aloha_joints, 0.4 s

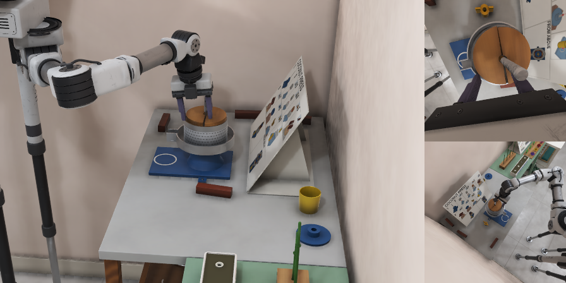R joints 61 99 -83 121 -82 82 -32, 674 34 182, 12 12 -99, 99 6 13, 65. Torso joints 647. Base. Camera 945 -1577 961, -12 88 -47, 99 15 2
[1.058, 1.724, -1.449, 2.119, -1.426, 1.428, -0.559, 0.59, 0.647, 0.000, 0.000, 0.000]

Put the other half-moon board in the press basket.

[1.062, 1.725, -1.449, 2.124, -1.434, 1.426, -0.559, 0.59, 0.647, 0.000, 0.000, 0.000]
